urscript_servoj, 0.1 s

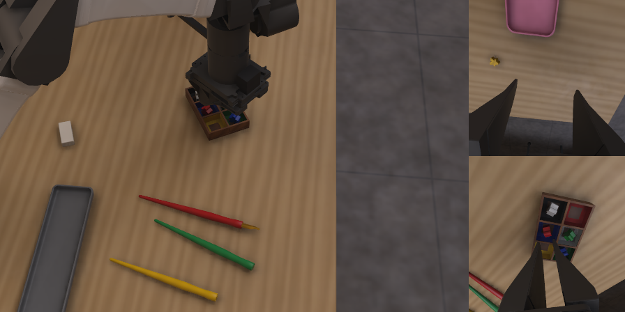R joints 36 39 67 72 90 70, 382 -15 851, 1 1 -100, 56 83 1, 17. L joints 0 24 78 78 89 -1, 397 296 906, 0 -2 -100, 2 100 -2, 75. Camera 520 -741 1683, -8 59 -80, 99 15 2
servoj([0.6274, 0.6875, 1.1780, 1.2613, 1.5686, 1.2243]) # right
rq_move(198) # right
servoj([0.0027, 0.4268, 1.3643, 1.3543, 1.5471, -0.0214]) # left
rq_move(0) # left

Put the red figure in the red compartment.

servoj([0.6381, 0.7061, 1.2130, 1.2128, 1.5697, 1.1959]) # right
